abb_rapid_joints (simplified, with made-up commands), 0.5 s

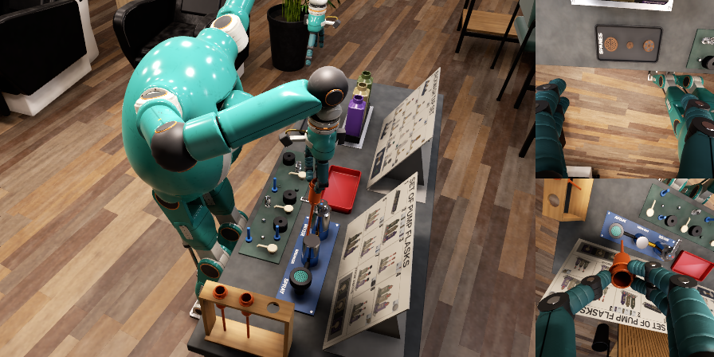R joints 112 78 -76 83 -67 109 98, 457 -337 1201, -2 3 -100, -42 91 4, 18, tips 0 -23 145, 12 11 146, -12 14 146. L joints 113 121 -92 127 -69 95 -62, 268 429 1086, 0 0 -100, 0 -100 0, 126, tips 0 75 145, 12 -74 147, -12 -74 147. Torso joints 484. Base. Camera 578 -1038 1866, -23 69 -69, 95 31 0
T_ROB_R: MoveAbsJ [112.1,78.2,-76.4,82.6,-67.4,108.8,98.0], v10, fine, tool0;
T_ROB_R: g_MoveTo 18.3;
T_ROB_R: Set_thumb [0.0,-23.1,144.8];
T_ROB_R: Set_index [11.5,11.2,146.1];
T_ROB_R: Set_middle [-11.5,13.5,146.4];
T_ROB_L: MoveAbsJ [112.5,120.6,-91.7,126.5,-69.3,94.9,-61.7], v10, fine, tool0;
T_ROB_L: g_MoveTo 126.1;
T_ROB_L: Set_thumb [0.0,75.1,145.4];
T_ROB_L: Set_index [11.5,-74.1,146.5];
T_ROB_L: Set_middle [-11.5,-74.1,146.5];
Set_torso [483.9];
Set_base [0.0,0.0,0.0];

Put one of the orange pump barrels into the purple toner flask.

T_ROB_R: MoveAbsJ [114.9,64.0,-76.8,81.7,-65.4,104.3,115.0], v300, fine, tool0;
T_ROB_R: g_MoveTo 3.4;
T_ROB_R: Set_thumb [0.0,-12.1,141.5];
T_ROB_R: Set_index [11.5,1.6,142.1];
T_ROB_R: Set_middle [-11.5,2.7,142.4];
Set_base [0.0,0.2,0.0];
